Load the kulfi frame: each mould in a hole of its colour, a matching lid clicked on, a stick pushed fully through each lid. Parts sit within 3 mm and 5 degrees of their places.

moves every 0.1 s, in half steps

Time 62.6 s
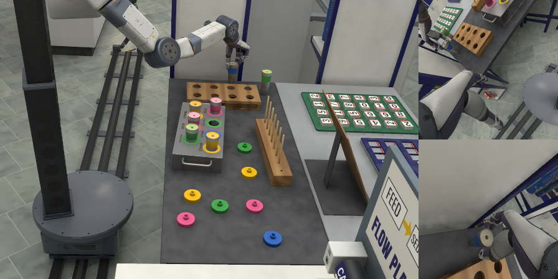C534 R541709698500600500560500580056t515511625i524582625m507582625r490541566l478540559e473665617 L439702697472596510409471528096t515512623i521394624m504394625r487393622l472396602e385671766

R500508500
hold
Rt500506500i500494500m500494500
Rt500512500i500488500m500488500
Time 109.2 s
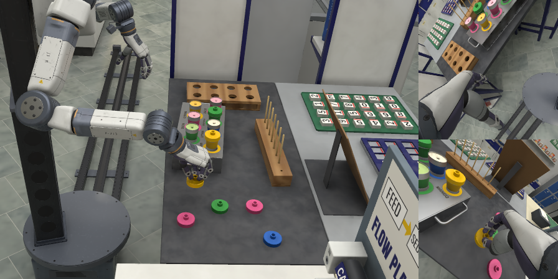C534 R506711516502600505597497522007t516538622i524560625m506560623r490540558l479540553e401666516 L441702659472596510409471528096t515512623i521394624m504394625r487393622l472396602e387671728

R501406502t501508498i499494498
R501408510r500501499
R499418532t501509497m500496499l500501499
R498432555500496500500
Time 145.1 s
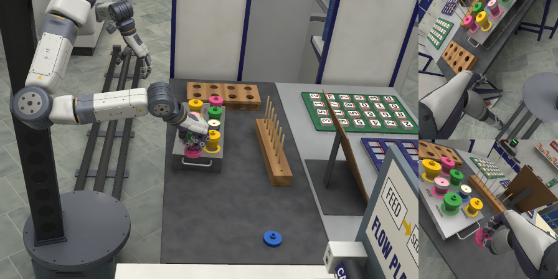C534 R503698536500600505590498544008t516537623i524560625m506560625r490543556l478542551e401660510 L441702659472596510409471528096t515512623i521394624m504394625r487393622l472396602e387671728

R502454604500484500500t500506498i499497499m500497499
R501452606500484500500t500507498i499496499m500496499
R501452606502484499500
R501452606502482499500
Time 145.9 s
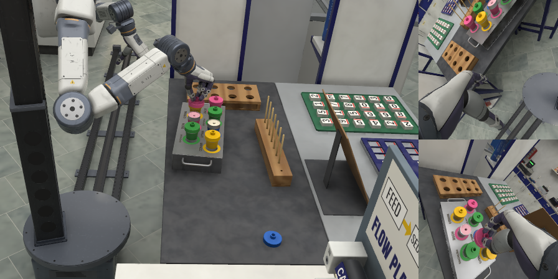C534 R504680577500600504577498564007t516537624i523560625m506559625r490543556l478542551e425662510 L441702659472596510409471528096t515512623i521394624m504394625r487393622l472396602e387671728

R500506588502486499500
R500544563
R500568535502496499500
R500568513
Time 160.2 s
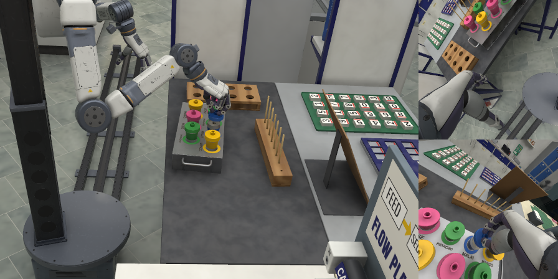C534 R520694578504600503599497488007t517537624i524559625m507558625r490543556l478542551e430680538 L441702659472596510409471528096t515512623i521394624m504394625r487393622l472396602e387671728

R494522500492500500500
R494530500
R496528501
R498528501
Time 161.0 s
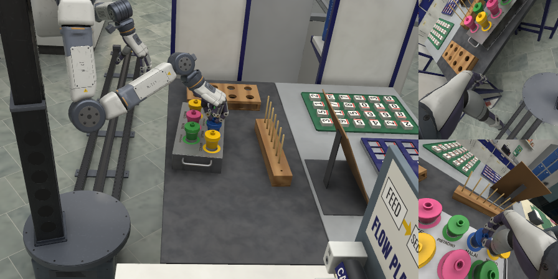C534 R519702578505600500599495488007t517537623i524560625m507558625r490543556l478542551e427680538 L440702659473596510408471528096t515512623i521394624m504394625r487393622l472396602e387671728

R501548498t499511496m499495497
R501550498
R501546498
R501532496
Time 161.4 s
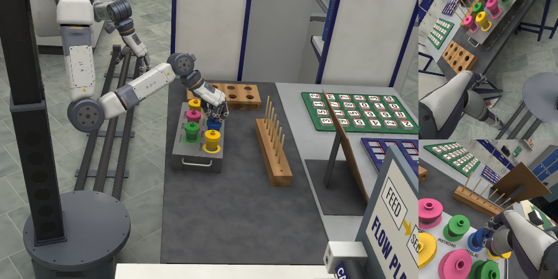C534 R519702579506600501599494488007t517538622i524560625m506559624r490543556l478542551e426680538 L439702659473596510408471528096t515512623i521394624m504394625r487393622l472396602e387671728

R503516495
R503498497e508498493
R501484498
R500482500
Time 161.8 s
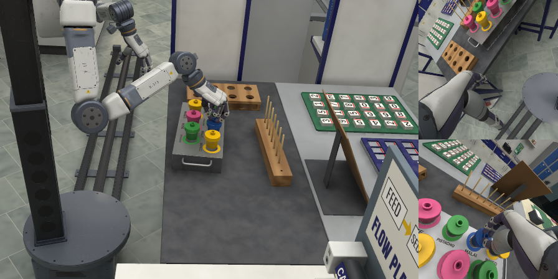C534 R519701578503600500599497488007t515537623i524559625m506559624r490543556l478542551e428680537 L441703659472596510409471528096t515512623i521394624m504394625r487393622l472396602e387671728

hold
R498494501
hold
hold
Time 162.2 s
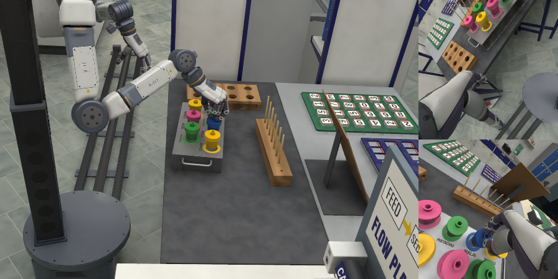C534 R519699578503600500599497488007t515537623i524559625m506559624r490543556l478542551e428680537 L441702659472596510409471528096t515512623i521394624m504394625r487393622l472396602e387671728

Rt502511497
hold
hold
hold
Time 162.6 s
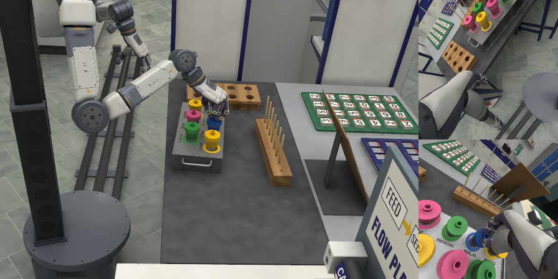C534 R519699578503600500599497488007t516537623i524559625m506559624r490543556l478542551e428680537 L441702659472596510409471528096t515512623i521394624m504394625r487393622l472396602e387671728

R500504500
R500510500
R500512500
R500510500t502509497i499496499m500496499
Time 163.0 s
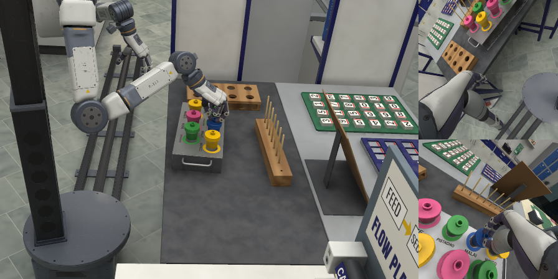C534 R519701578503600500599497488007t516537623i524559625m506559624r490543556l478542551e428680537 L441702659472596510409471528096t515512623i521394624m504394625r487393622l472396602e387671728

Rt501503499i500499499m500499499
Rt500499500i500501500m500501500
Rt500497500i500503500m500503500
R500502500t500495500i500505500m500505500
Rt500491500i500507500m500507500r500498504l500499504
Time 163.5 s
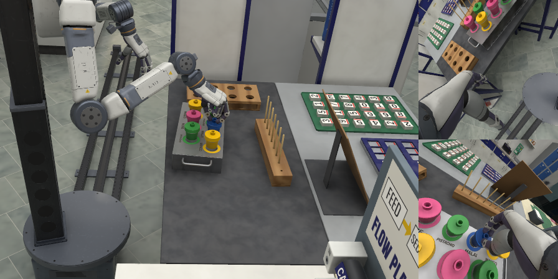C534 R519702578504600500599497488013t516534623i524562625m506562625r490543556l478542551e427680537 L441702659472596510409471528096t515512623i521394624m504394625r487393622l472396602e387671728

Rt499490501l500499503
Rt499490501i500503500r500498507l501498506
R500500500t499492501l500499503
R500492500m501500501r500500503
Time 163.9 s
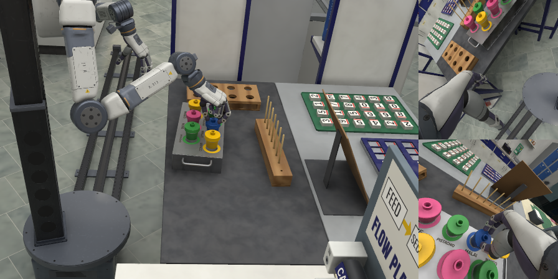C534 R519702578503600500599497488027t515525624i524567625m506567625r490541562l479540556e427680537 L441702659472596510409471528096t515512623i521394624m504394625r487393622l472396602e387671728

R500482500t500499500i500501500m501501500r500499504l500499504
R500464500t501509499i499498500m500498500r500499502l501500502
R500454500t501516497i499495499m500495498r500500499l501500499
R500458500t500502500i499500500m500499500r500500501l500500501
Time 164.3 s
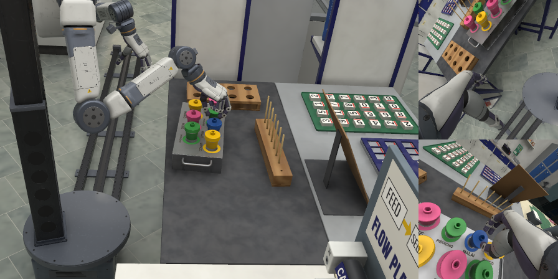C534 R519695578504600500599496488021t515530623i523566625m506566625r490540565l479539558e430680537 L441702659472596510409471528096t515512623i521394624m504394625r487393622l472396602e387671728

R500472500i500501501m500502501
R500486500l500500502
hold
hold
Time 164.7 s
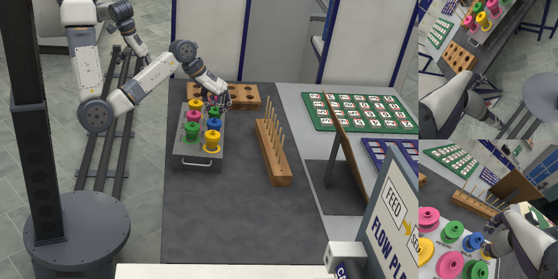C534 R519692578504600500599497488026t515527624i523567626m506568625r490540566l479539559e432680537 L441702659472596510409471528096t515512623i521394624m504394625r487393622l472396602e387671728

hold
Rt500499500i500502500m500499499
Rt500491502i499512502m499491494
Rt500481503i497524502m499481478
Rt500469500i494531499m499479463
Rt501473498i495526496m500487460
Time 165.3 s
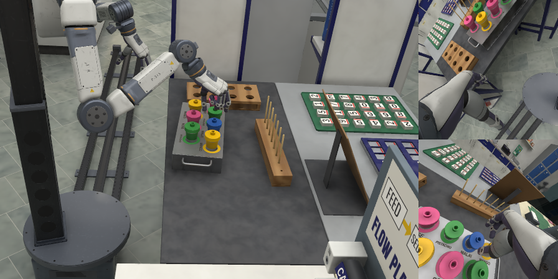C534 R519692578503600500599497488045t515509627i521589628m505549604r490540566l479539559e432680537 L441702659472596510409471528096t515512623i521394624m504394625r487393622l472396602e387671728

Rt501480497i498516497m500494474
Rt500489498i496508498m501499487
Ri497503499m501499494
Rt500498499m501500496
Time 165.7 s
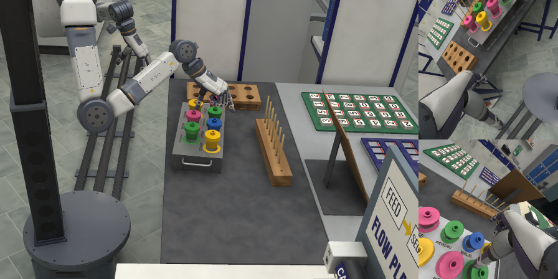C534 R519692578503600500599497488071t515489623i516606624m506544577r490540566l479539559e432680537 L441702659472596510409471528096t515512623i521394624m504394625r487393622l472396602e387671728

R500496500t500511501i499493502
R505482503t500516500i500488501
R517470507500496500500t500516497i500488501
R544474520499488498500t500512491i500492499
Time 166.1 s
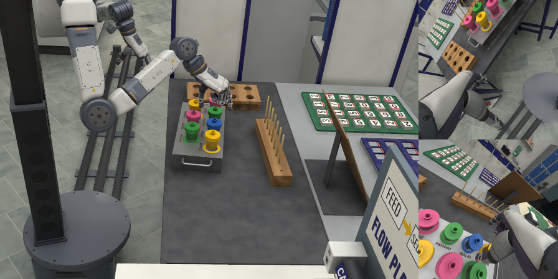C534 R520689579504600500599496488050t515503623i515593626m506544575r490540566l479539559e435679538 L440702659472596510409471528096t515512623i521394624m504394625r487393622l472396602e387671728

R572486530499478498500t501512484i500491490
R594496540499470498500t500509486i500489484
R605500543501468498500t501512490i501489483
R608502546501466496500t501511496i502491490
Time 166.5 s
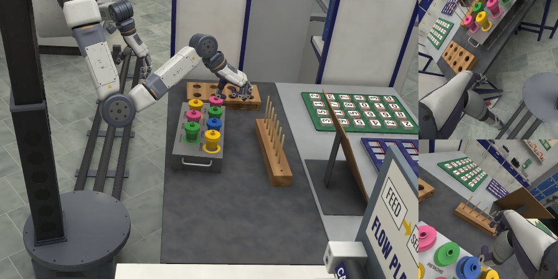C534 R537687586504600500600496506030t516516608i515579611m506544575r490540566l479539559e449676541 L441702659472596510409471528096t515512623i521394624m504394625r487393622l472396602e387671728

R608502546501466496500t501510499i501490497
R609502548501466496500t501510500i501489500
R604504546501468496500i501489500
R592504541501472496500i501494500
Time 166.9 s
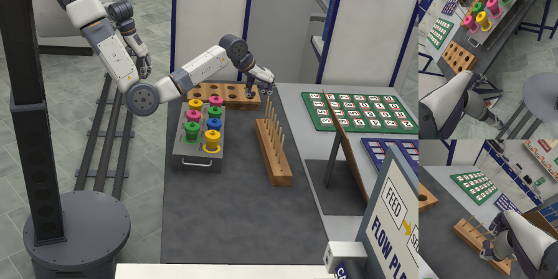C534 R559688595506600502596494529012t517529607i517567608m506544575r490540566l479539559e466669548 L441702659472596510409471528096t515512623i521394624m504394625r487393622l472396602e387671728

R572506530501478498500t500503500i500496500
R543512518501486498500t499495499i500497499m500500499
R517518509t500495500i500498500m499500500
R503514503t500497499i500498499
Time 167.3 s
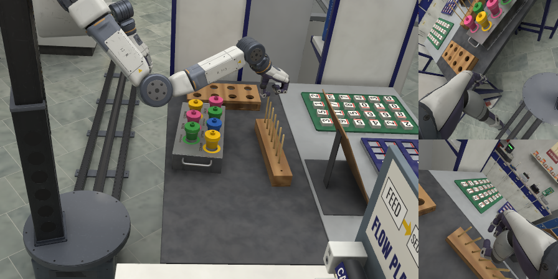C534 R569690599507600503592493539010t517528606i518563608m506544574r490540566l479539559e473665552 L441703659472596510409471528096t515512623i521394624m504394625r487393622l472396602e387671728

Rt501503499i501496498m500500499r500500499l500500499
Rt500504500i500500499m501500500r499500500l501500500
Rt500502500i500498500
Rt500499501i499502501m500500501r500500501l500500501
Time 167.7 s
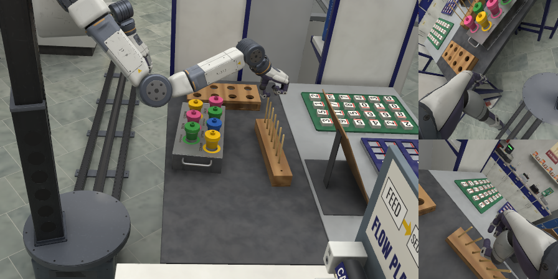C534 R569690599507600503592492539008t517529607i518562608m506543574r490540566l478539560e472665553 L441702659472596510409471528096t515512623i521394624m504394625r487393622l472396602e387671728

Rt500500501
Rt500501500
Rt500502500
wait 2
R500512500
R501524502
R501538504
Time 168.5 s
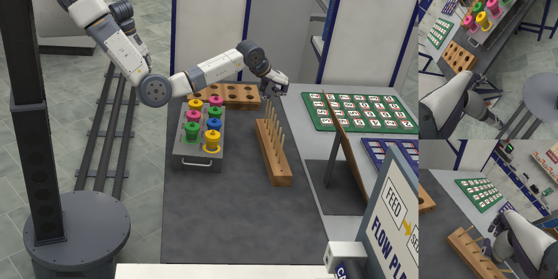C534 R569693599507600503592492539007t517531607i518562608m506543574r490540566l478539560e472666553 L441702659472596510409471528096t515512623i521394624m504394625r487393622l472396602e387671728

R501544504
R501542502
R501534502
R500518500
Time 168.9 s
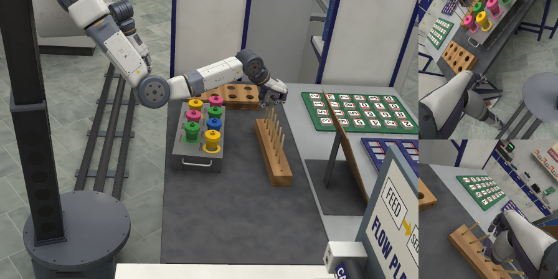C534 R569700600507600503592492539007t517531607i518562608m506543574r490540566l478539560e470667554 L441702659472596510409471528096t515512623i521394624m504394625r487393622l472396602e387671728

hold
hold
Rt500505500i501495500
R500500500
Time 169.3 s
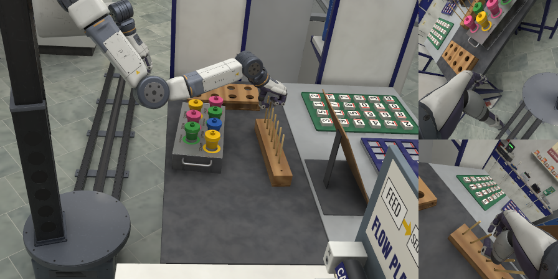C534 R569701600507600503592492539004t517533607i518561608m506543574r490540566l478539560e470667554 L441702659472596510409471528096t515512623i521394624m504394625r487393622l472396602e387671728

hold
Ri500495500
Rt500501500i500495500
Rt500501500i500495500
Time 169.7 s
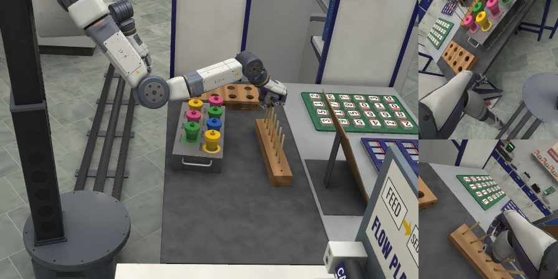C534 R569701600507600503592492539000t517536607i519555608m506543574r490540566l478539560e470667554 L441702659472596510409471528096t515512623i521394624m504394625r487393622l472396602e387671728

Rt500498500i500499500
Rt501510493i502490493m500500498r500500498l501500499
Rt503521484i505481484m500500497r500500497l501500497
Rt505528477i506476477m500500497
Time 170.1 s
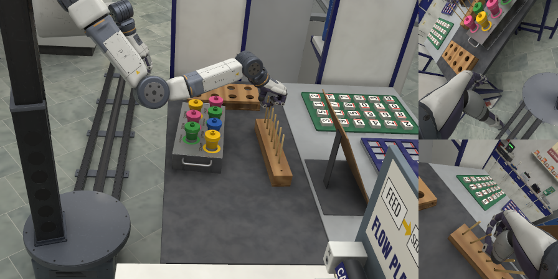C534 R569701600507600503592492539000t517537605i520553607m506543572r490540564l479539558e470667554 L441702659472596510409471528096t515512623i521394624m504394625r487393622l472396602e387671728

R500498500t505527479i504476478m500500497r500500497
R500484500t505528479i506474478m500500497r500500497l501500497
R500464500t505528478m500500497
R500442500t504524481i506476480m500500497r500500497
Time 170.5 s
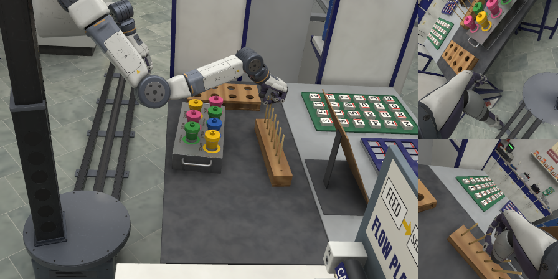C534 R569697600507600503592492539000t517539606i519554608m506543569r490540561l479539555e471667554 L441702659472596510409471528096t515512623i521394624m504394625r487393622l472396602e387671728

R498430501t503520484i505479483m500500497r500500497l500500498
R492424500t503517488i504482487m500500497l500500498
R484426501500498500500t502513491i503486490m500500497r500501497l500500498
R463434503500490500500t502512492m500500497l500501498
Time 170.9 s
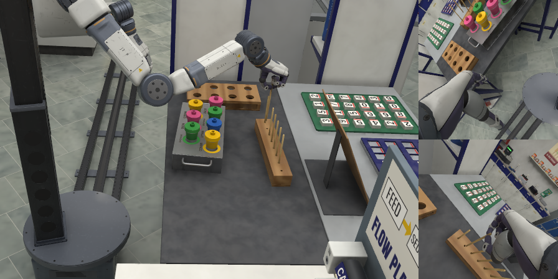C534 R567682600508600503591492540000t518538606i519553608m506544565r491540558l479539553e473664552 L441702659472596510409471528096t515512623i521394624m504394625r487393622l472396602e387671728

R444446507501480502500
R417454509501472502500t502514491i503485490m500501498r499501499
R400456509500466500500t503518488i504483487l500501499
R389458513500464500500t503520486i504480485r499501499
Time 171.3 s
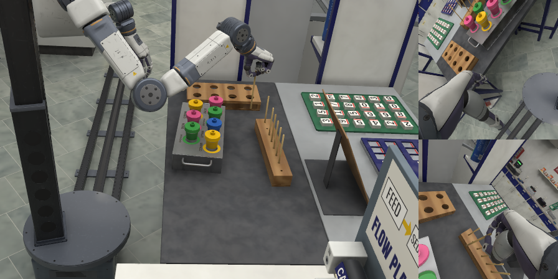C534 R550673602507600504582492557000t518538606i519553608m506544563r490541557l478541551e469665545 L441702659472596510409471528096t515512623i521394624m504394625r487393622l472396602e387671728

R389458513501464502500t504523483i506478482m500501500r500502499
R389458513501464502500t504525480i506476479l500501500
R391458512501466502500t505528477i507474476
R391458512501466502500
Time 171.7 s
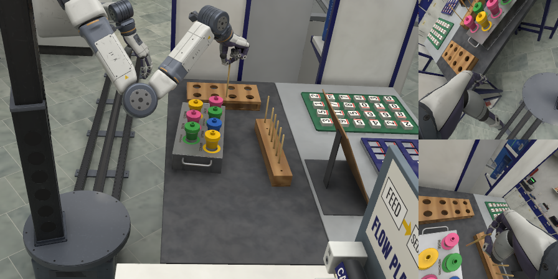C534 R528664605506600506567491574000t518538606i519553608m506545563r490543556l478542551e464666537 L441702659472596510409471528096t515512623i521394624m504394625r487393622l472396602e387671728

R388458511501464502500
R393460512501462502500t505527477
R405470510501466502500
R433506508499478502500
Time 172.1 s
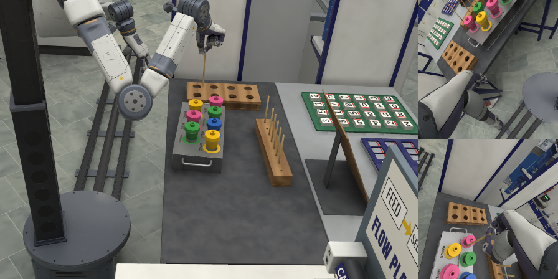C534 R508657607505600507548491588000t518539606i519554608m506545563r490543556l478542551e461665532 L441702659472596510409471528096t515512623i521394624m504394625r487393622l472396602e387671728

R462540505
R484550503501496502500t505526479i507475477e459522496
R496538501t504522483i506477481m500500499r500501499l500500499
R500520500t503519487i505480485m500501498r500501498l500501498
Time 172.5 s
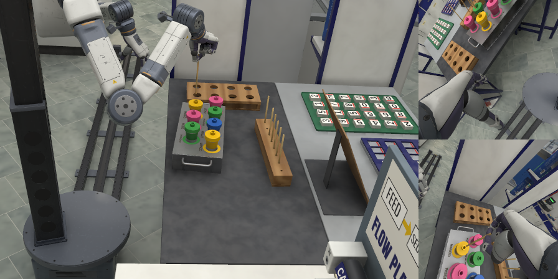C534 R505665608504600507545492589000t518538606i519553608m506545562r490543556l478542551e454668531 L441702659472596510409471528096t515512623i521394624m504394625r487393622l472396602e387671728

Rt503515490i504484488
Rt502513492i503486490m500500499
Rm500499501r499500500l500500501
R500500500
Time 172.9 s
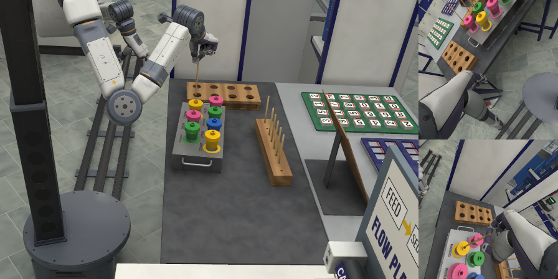C534 R505666608504600507545492589000t518538606i519553608m507545561r490544554l478543550e454668530 L441702659472596510409471528096t515512623i521394624m504394625r487393622l472396602e387671728

hold
hold
R502510499
R502520501498500501500t502513492m500500501r500500501l501499501
R502526499
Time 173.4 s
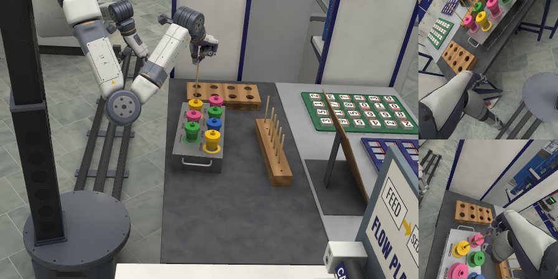C534 R505668608504600507545492589000t518538606i519553608m507545562r489543555l477543550e453669530 L441702659472596510409471528096t515512623i521394624m504394625r487393622l472396602e387671728

R502524499
R500522500
R500516500
R500510500
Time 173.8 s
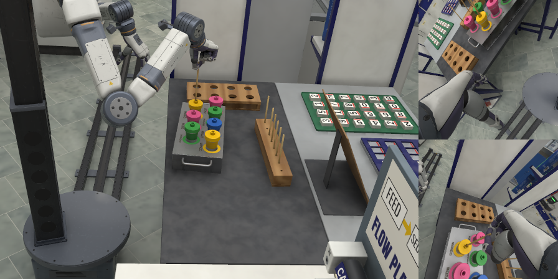C534 R505672608503600506545493589000t518538606i519553608m507545563r489543556l478542551e450669530 L441702659472596510409471528096t515512623i521394624m504394625r487393622l472396602e387671728

R500506500
R500508500
R500510500t502516490i503484488
R500510500t503519487i504481485
